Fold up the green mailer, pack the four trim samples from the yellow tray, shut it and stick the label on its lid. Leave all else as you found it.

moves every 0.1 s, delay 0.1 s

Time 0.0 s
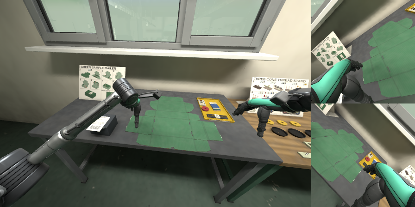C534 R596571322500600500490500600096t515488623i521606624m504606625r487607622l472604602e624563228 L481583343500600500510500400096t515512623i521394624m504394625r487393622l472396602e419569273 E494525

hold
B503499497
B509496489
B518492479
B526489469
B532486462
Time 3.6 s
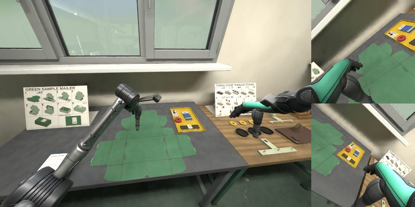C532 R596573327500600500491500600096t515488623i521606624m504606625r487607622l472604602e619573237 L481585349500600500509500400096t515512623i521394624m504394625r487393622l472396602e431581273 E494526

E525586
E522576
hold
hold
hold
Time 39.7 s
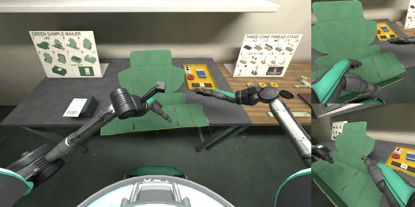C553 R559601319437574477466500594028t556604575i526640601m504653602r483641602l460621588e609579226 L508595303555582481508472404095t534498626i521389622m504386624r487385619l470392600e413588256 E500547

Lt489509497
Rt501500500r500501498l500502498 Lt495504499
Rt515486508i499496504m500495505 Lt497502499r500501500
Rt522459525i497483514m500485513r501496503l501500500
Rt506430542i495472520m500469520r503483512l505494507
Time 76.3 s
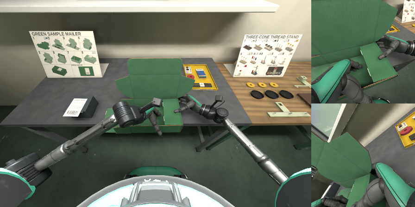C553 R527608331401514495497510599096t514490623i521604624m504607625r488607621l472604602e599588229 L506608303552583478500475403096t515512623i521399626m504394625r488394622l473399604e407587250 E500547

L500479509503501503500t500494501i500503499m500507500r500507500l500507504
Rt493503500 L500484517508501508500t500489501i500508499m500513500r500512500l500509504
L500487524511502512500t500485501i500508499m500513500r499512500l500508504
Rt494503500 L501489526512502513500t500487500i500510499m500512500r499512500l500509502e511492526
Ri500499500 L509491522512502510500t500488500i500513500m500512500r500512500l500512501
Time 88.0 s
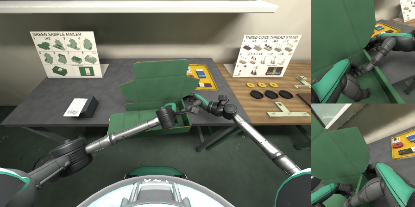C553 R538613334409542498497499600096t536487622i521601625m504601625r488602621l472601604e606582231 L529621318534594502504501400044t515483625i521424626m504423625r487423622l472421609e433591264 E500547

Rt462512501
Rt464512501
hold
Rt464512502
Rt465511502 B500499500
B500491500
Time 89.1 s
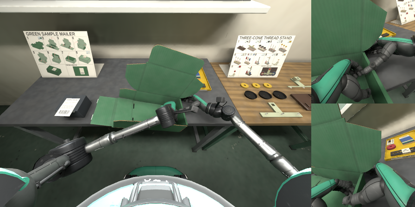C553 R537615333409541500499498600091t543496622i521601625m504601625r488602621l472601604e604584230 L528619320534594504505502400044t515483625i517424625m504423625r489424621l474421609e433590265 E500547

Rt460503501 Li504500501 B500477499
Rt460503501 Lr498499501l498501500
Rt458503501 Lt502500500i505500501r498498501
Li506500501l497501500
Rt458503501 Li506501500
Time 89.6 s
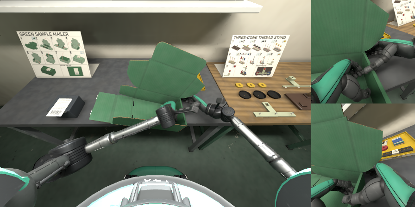C553 R537615333408540501500498600091t543496622i521601625m504601625r488602621l472601604e605584229 L529619319534594504505503400045t515483625i518423625m504423626r489424621l473421609e434590265 E500547

Li506501500r497498501
Rt457503500 Li506501500
Li507502500l497501500
Rt455504500i501500501 Lr496498501
Rt456504500
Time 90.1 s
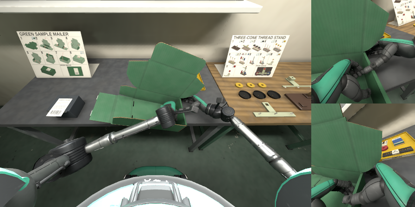C553 R537614333408540501500498600091t542496622i521601625m504601625r488602621l472601604e605584229 L528619320534594504505503400045t515483625i519423625m504423626r489424621l473421609e434590265 E500547

Rt455504500
R502501502500500500500t456504500 L502501502500500500500r496497502l497500501
R502497502t455504499 Li507502501r496497502
R502494503t459504499
R503493502t464505498 Li504501501l501500500
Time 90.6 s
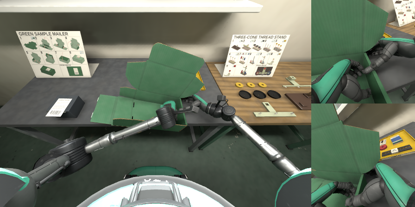C553 R536612333407538501502503600092t531495624i521602625m504601625r488602621l472601604e606582229 L528619319533594506506504400044t515483625i524425625m504423626r486423623l470422610e434590264 E500547

R503492501t467505497i500499500 Li501500500l502500500
R503490501t469505497 Li498499500r499499500
R503490501504498498500t471505496 Li496499500r500500499
R502490501t476505496 Li496499500r502502499
R501490501t484504497 Li497499500r503502499
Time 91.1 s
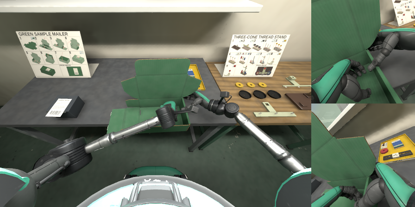C553 R537607333408539501501501600089t507497623i521601625m504601625r488602621l472601604e608580229 L528619319533594505506503400044t515483625i524424626m504423626r485421622l472421610e433590264 E500547

R500489501t489504498
R500488501t495503500
R500487501t500502501
R500488501t504501501
R500492500t511497502
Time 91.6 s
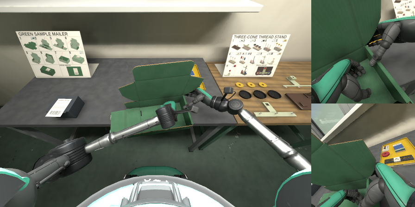C553 R537601334408540500500499600087t497499622i521601625m504601625r488602621l472601604e610578230 L528619319533594505505503400044t515483625i521424626m504423626r488423622l472421610e433590264 E500547

Rt515494502
Rt513494501
hold
hold
R503500502t501499500
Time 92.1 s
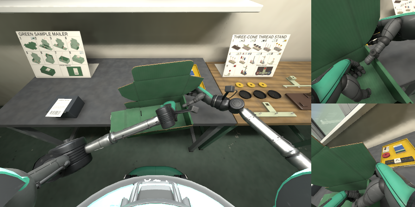C553 R537599334408539500500498600093t514493624i521601625m504601625r488602621l472601604e611577230 L528619319533594505505503400044t515483625i521424626m504423626r488423621l472421610e433590264 E500547

R507500503t501499500
R509501504
R509502504 L500501500
R509502504 L500502500
R510501504 L500504500
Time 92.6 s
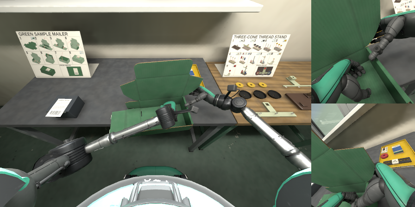C553 R541600335408539500500498600094t515492624i521601625m504601625r488602621l472601604e610577230 L528620319533594505506503400044t515483625i521424626m504423626r488423622l472421610e433590264 E500547

R512500505 L500505500
R515500505 L500505500
R516500504 L500505500
R517500504 L500506500
R516500504 L499506500
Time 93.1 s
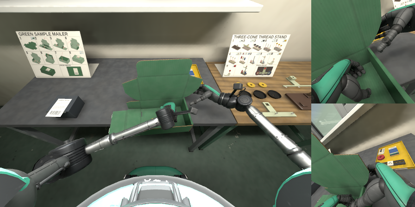C553 R548600337408540500500498600094t515492624i521601625m504601625r488602621l472601604e610578231 L528622319534594505505503400044t515483625i521424626m504423626r488423622l472422610e433591263 E500547

R518500504e503497502 L499505499
R525500503 L500505499
R533500501
R537500501
R535500501 Lr499499501
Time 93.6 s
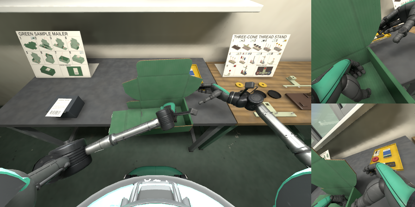C553 R560600339408540501500498600094t515492624i521601625m504601625r488602621l472601604e612576231 L528623320533594506506504400044t515483625i521424626m504423626r488424621l472422610e433591263 E500547

R522500500
R509500500
Lr499499501
hold
Lr498499501
R499502497t500505500i500495500m500494500r500494500l500496502 L499501499
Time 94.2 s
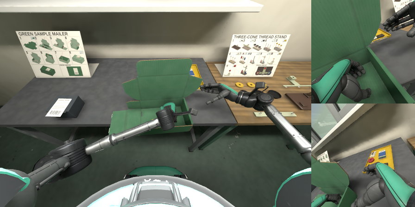C553 R568600339408540500500498600094t515492624i521601625m504601625r488602621l472601604e612576230 L528623320533594506505504400044t515483625i521424626m504423626r488424621l472422610e433591263 E500547

R499507490501501499500 L499494499r498498502
R499512482502501499500t500505500i500496500m500494500r500494500 L497491500498500499500
R499517475502502499500t500503500m500499500l500497501 L494492500498500498500r500500501
R496521470502502499500t500511501i500495500m500497500l500498501 L491496499498501497500r501501499
R491525468502502498500t500503500i500499500m500499500e493504469 L490498498498501496500
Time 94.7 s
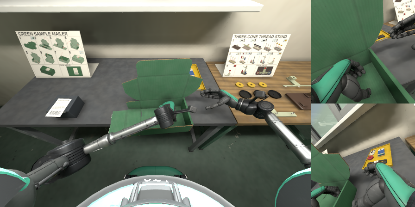C553 R567605331409541503502496600082t515499624i521595626m504595625r488595621l472596606e611577223 L526620319534594504505502400044t515483625i521424626m504423626r486422623l472422610e432591263 E500547

R482526472502501499500t500499500e491506474 L490498499499501496500r501501499
R473526480 L490498499499501496500
R469521488 L490499499499501497500
R474510495 L490498500498501496500
R480502498 L490499500498501497500
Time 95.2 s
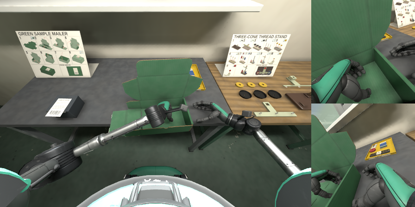C553 R557617320409542506503494600080t515500625i521594626m504594625r488595621l472596607e607580212 L522619318540591501504499400044t515483625i521424626m504423626r487423622l472422610e425590261 E500547

R482499500 L490498499498501497500e486495497
R483500501 L490498499499501496500e486495497
R482500502 L490498499499501496500
R483500502 L490499499498501496500
R483499503 L490498499498501497500
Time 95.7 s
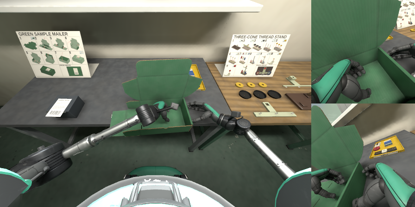C553 R548617321409542505503494600080t515499625i521594626m504594625r488595621l472596607e605582213 L517618318546589498502496400044t515483625i521424626m504423626r487423622l472422610e419589259 E500547

R484500503 L490498499498501497500
R483500503 L491498499499501496500
R483500502 L491499499499501496500
R483499503 L490499499498501496500
R487500502 L491499500
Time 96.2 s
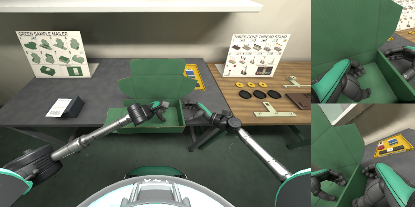C553 R539617322409542505503494600080t515499625i521594626m504594625r488595621l472596607e604583216 L513617318551586494500494400044t515483625i521424626m504423626r487423622l472422610e413587256 E500547

R493500501
hold
R500500500
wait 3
L500499499
L500499498
